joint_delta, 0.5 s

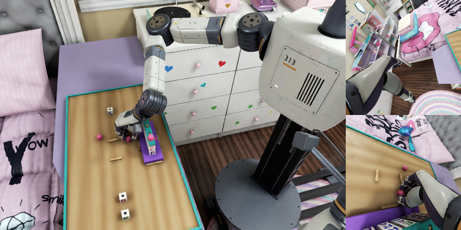R joints 67 64 -89 112 37 -87 111, 508 -372 781, 0 0 -100, 58 -82 0, 18, tips 15 30 124, 21 62 126, 4 63 125, -13 64 122, -28 66 109. L joints 85 50 -54 105 65 -98 45, 575 244 1093, 0 0 -100, -100 0 0, 96, tips 15 12 123, 21 -106 124, 4 -106 125, -13 -107 122, -28 -104 102. Torso joints 628. Base. Camera 779 212 1546, -45 -53 -72, -77 64 1

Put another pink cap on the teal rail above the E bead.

R491496498493491508505482t501512497i500493498m501495499r500492500l500492500 B500500500
